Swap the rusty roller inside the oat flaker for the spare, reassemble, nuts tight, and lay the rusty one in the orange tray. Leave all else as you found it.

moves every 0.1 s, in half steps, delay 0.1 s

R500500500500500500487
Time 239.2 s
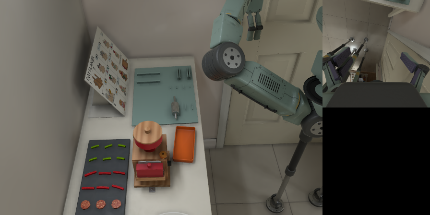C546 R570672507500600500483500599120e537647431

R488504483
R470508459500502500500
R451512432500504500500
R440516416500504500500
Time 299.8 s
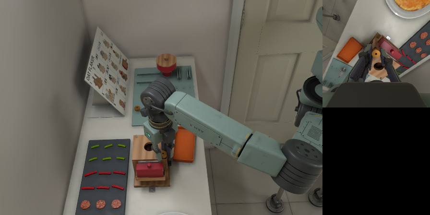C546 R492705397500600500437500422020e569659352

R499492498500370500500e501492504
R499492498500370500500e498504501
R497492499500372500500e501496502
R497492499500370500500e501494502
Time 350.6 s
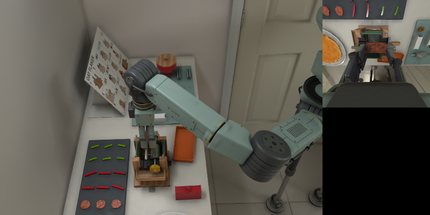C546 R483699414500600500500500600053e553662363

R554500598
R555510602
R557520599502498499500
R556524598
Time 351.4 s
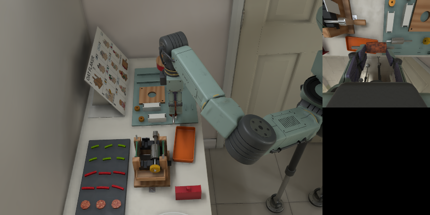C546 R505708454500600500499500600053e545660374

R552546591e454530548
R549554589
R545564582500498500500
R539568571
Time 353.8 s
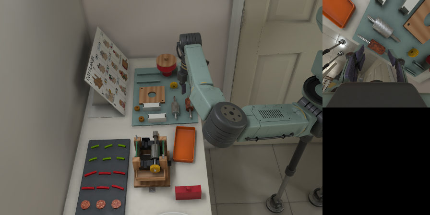C546 R516724478500600500430500571063e534666389

R477488493502404499500
R474488491500396500500e504492499
R475490493500394500500e500500500
R472494492500390500500e502496499
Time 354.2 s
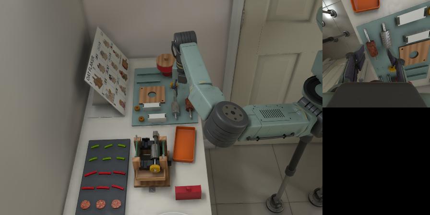C546 R511722476500600500400500507063e534665389

R472496492500394500500e500500500
R474498491500394500500e498504501
R474502491500394500500e500498500
R474506491500400500500e504488501
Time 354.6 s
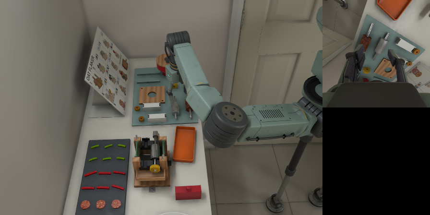C546 R505722474500600500422500437063e534665389

R477506493500408500500e497508499
R482508495500420500500e494516500
R486510496500430500500e498506501
R489510497500440500500e503492501
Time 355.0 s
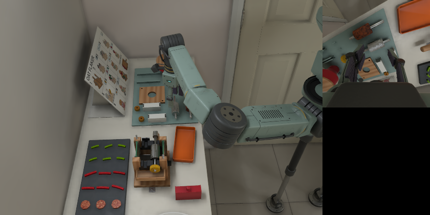C546 R501723473500600500470500405063e534666389

R493512498500448500500e503492501
R496518499500460500500e501496502
R500522500500472500500e500502500
R500514500501486502500e499504498
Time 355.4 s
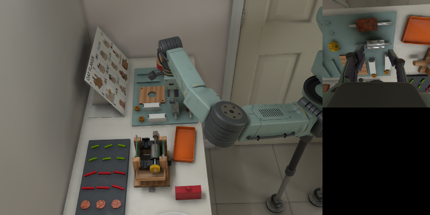C546 R500727473501600500500500400063e534665389

hold
R500500500500500500500
hold
R500502500
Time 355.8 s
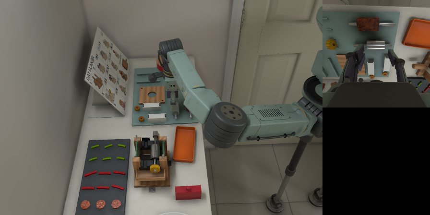C546 R500728473500600500502500400063e534666389

R500506500
R501512502
R501516502
R501516502
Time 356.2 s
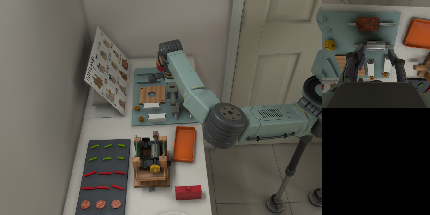C546 R500730473500600500502500400063e533667389

R500516500
R500514500500500500481
hold
hold
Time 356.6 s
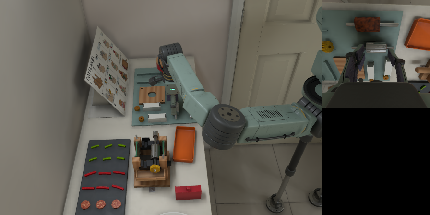C546 R500732473500600500502500400058e533668389

hold
hold
hold
hold
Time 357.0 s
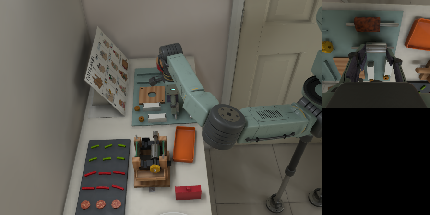C546 R500732473500600500502500400054e533668389

hold
R500498500
R500486500
R499470498500508500500
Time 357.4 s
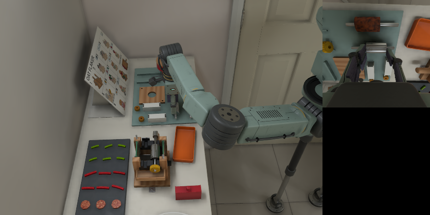C546 R500732473500600500502500400053e533667389

R496444487500540500500
R490424469500578500500
R483418447500602500500
R478426431500612500500
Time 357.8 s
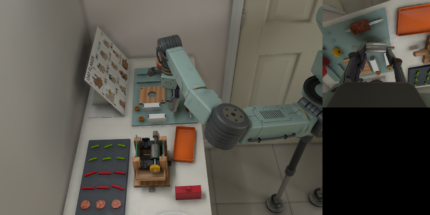C546 R499718467500600500457500410053e536665385

R475438422500612500500
R471444415498614501500
R472452410498614501500
R470458407500616500500
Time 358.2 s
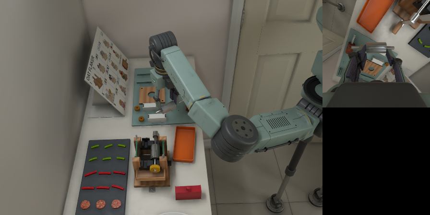C546 R493706450500600500405500468053e540668376

R470464407500614500500
R467468403498616501500
R468472405498614501500e521506468
R468478407498610501500e526492471
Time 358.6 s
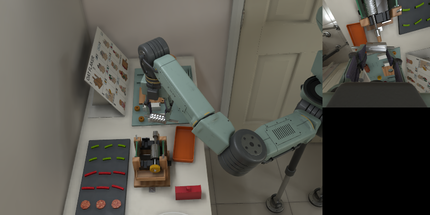C546 R487700431500600501411500545053e544671369

R470486405498612501500
R470496405498612501500
R471516415500606500500e525498473
R476532432500592500500e538470473
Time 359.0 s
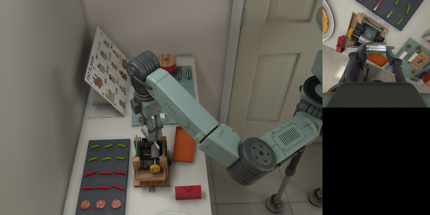C546 R480699412501600501468499595053e548672363

R487540458498564501500e534466481
R494540481499538503500e519488486
R499528498499516503500
R500510500500506500500
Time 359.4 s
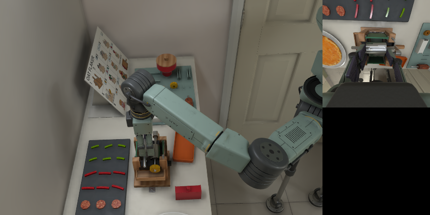C546 R479707406500600500499500600053e553669360

R501500502
hold
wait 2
R501500502
R503506501
